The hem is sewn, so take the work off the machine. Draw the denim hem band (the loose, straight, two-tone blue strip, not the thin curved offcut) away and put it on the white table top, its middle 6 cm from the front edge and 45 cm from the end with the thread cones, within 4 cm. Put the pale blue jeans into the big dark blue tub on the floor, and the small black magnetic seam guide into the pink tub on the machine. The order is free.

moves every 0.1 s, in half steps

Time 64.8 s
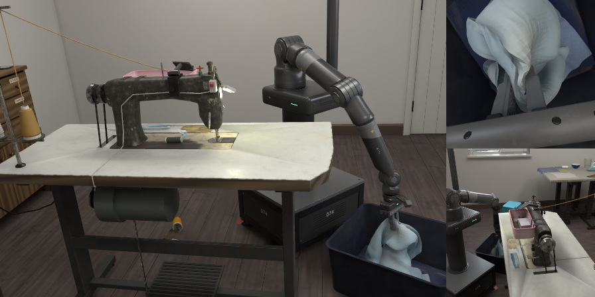C522 R665763637510599487421500439019e618615664

R501498502500498500536
hold
R498500501500500500500
hold
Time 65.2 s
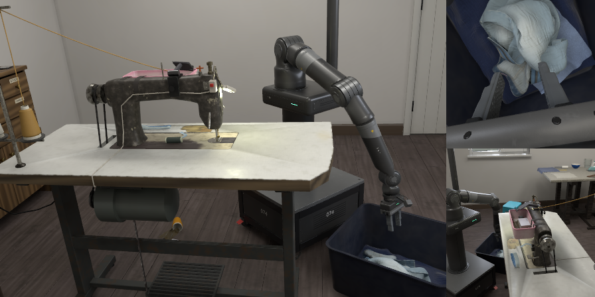C522 R665762637511599487421500438049e618615664

hold
hold
R500500500500500500503
R499490503
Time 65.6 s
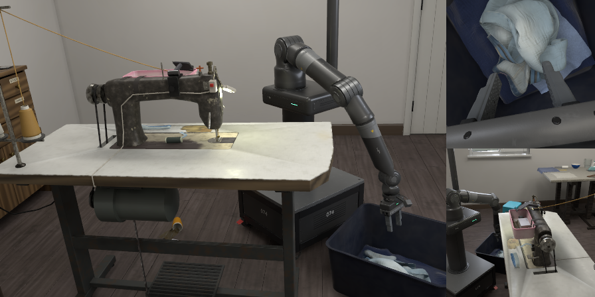C522 R665762637510599487421500439058e618615664

R495474508503500503509e493474488
R488446515507500506500e483448476
R481420524512500508509e476422468
R477400530515500512500e470408466
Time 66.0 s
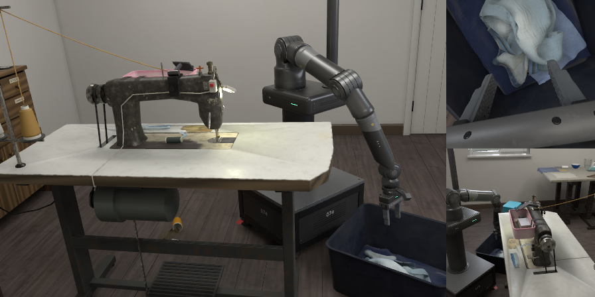C522 R663752640507599491421500439076e616604660

R471396536516500513504e463408469
R468396540518500515500e458414473
R465398543521500516500e456420478
R462400548521500518500e455428482
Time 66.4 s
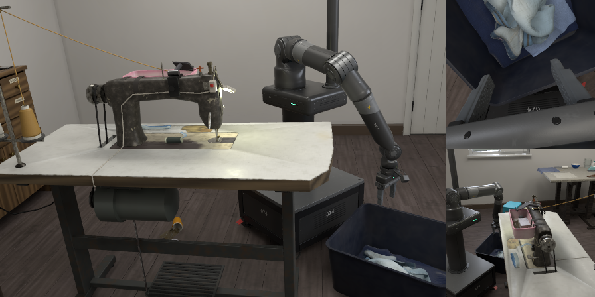C522 R657731648497600503421500439080e608586654

R457402552523500517500
R456404555524500519500
R455406553524500519500
R465422545521500516500
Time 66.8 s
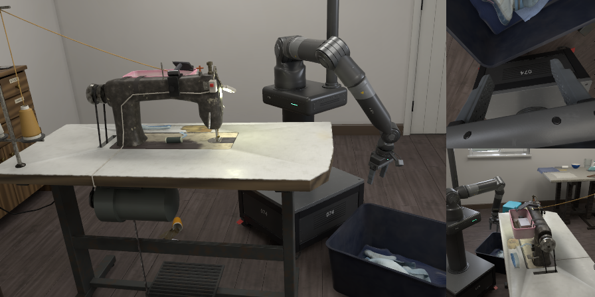C522 R648711659486597519421500439080e599572652

R474444533515500512500
R486468520509500507500
hold
hold
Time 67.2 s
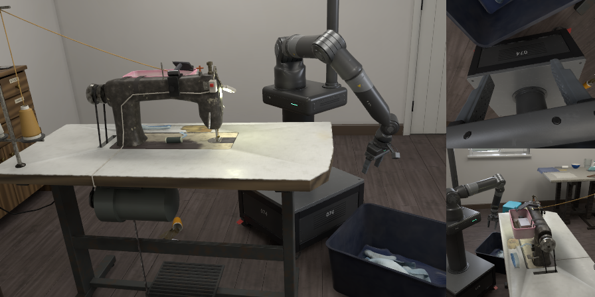C522 R645703664480595525421500439080e597567652

R500500500
hold
hold
hold
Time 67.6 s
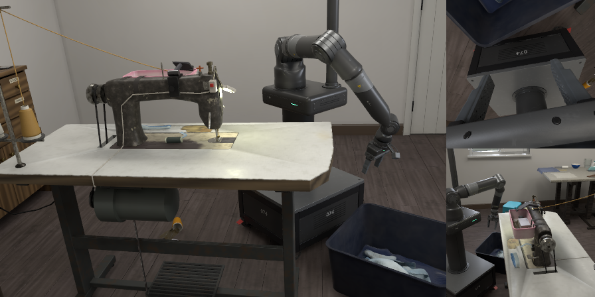C522 R645703664480595526421500439080e597567652

hold
hold
hold
hold
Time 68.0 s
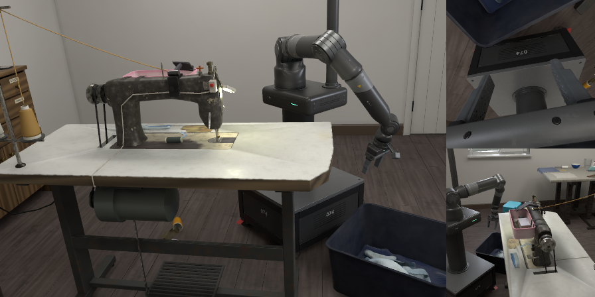C522 R645703664480595526421500439080e597567652

done
